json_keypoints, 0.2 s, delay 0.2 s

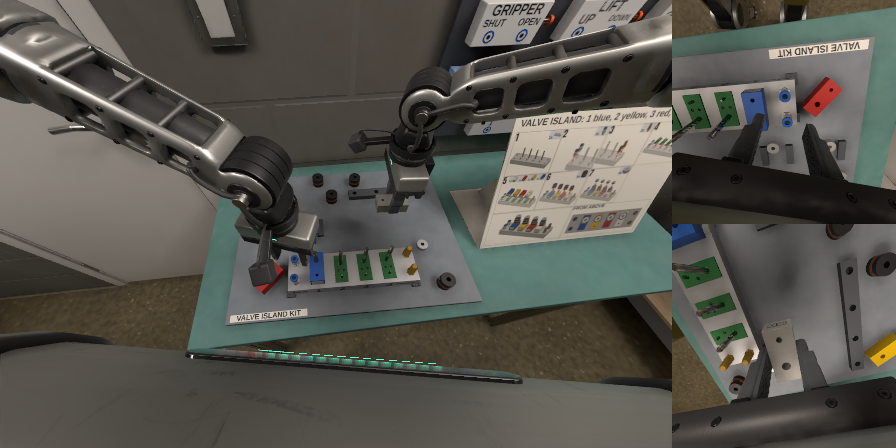R 412 -94 962, 0 0 -100, 99 10 0, 29. L 280 100 947, 0 0 -100, 17 99 0, 46. Base. Head 4 57. Camera 110 4 1330, 54 4 -84, 7 -100 0
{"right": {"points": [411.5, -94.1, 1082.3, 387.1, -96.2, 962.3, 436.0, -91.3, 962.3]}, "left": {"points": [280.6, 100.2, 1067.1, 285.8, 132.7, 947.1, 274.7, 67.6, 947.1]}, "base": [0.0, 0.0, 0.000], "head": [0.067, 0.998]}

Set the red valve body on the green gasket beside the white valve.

{"right": {"points": [368.1, -107.0, 1080.4, 362.2, -115.6, 960.4, 373.5, -98.7, 960.3]}, "left": {"points": [270.6, 157.9, 1035.2, 289.1, 185.2, 915.2, 252.1, 130.4, 915.2]}, "base": [-0.1, 0.0, 0.000]}
